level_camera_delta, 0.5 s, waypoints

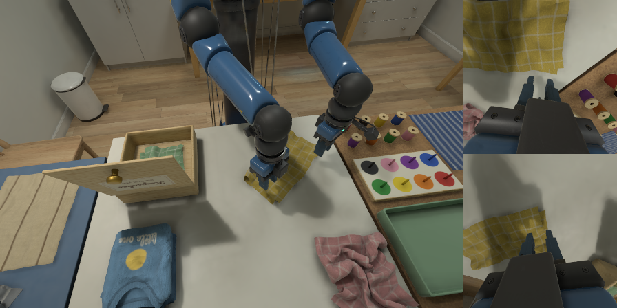R 83 543 293, 5 100 -5, -73 0 -68, 26. L 266 546 405, 0 100 0, 77 0 64, 26. Base. Camera 609, -3 81 58, 100 4 0

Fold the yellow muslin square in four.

R512505497498498499500 L497505509500493500500 B500500500
